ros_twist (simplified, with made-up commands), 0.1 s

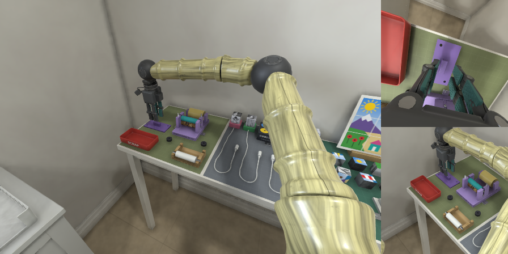R 877 -192 71, 5 -5 -100, 64 -77 6, 33. Base. Head -25 34. Camera 131 -38 496, 75 -35 -56, -42 -91 0

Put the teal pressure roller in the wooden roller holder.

twist: {linear: {x: -0.035, y: -0.033, z: 0.195}, angular: {x: -0.28, y: -0.26, z: 0.00}}
gripper: {position: 0.035}
cmd_vel: {linear: {x: 0.000, y: 0.000}, angular: {z: 0.00}}
head: {pan: 0.00, tilt: 0.00}
